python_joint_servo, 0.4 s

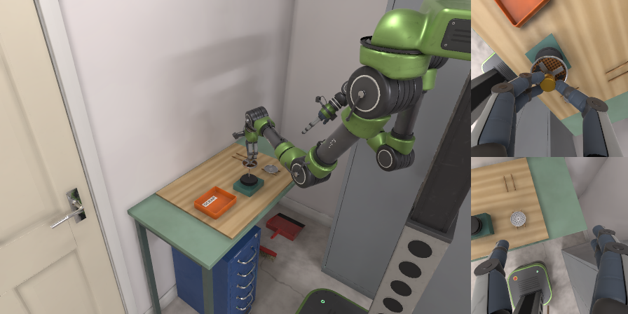R joints 33 -10 133 46 -104 75, 443 -342 1134, 50 -17 -85, -20 -98 8, 126, tips 0 -75 146, 12 74 147, -12 74 147. L joints -25 23 81 11 -65 164, 608 -47 1045, 0 -1 -100, 77 -64 0, 16, tips 0 16 145, 12 -16 146, -12 -16 146. Torso joints 812. Base. Camera -57 962 1795, 50 -68 -53, -80 -60 2
right.servo_j([0.571, -0.182, 2.319, 0.796, -1.811, 1.306])
right.gripper.move(0.126)
right.move_thumb(0.000, -0.075, 0.146)
right.move_index(0.012, 0.074, 0.147)
right.move_middle(-0.012, 0.074, 0.147)
left.servo_j([-0.437, 0.397, 1.418, 0.189, -1.137, 2.865])
left.gripper.move(0.016)
left.move_thumb(0.000, 0.016, 0.145)
left.move_index(0.012, -0.016, 0.146)
left.move_middle(-0.012, -0.016, 0.146)
torso.move(0.812)
base.move(0.000, 0.000, 0.000)

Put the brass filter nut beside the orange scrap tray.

left.servo_j([-0.416, 0.383, 1.441, 0.237, -1.162, 2.791])
left.gripper.move(0.001)
left.move_thumb(0.000, 0.005, 0.140)
left.move_index(0.012, -0.006, 0.143)
left.move_middle(-0.012, -0.007, 0.143)
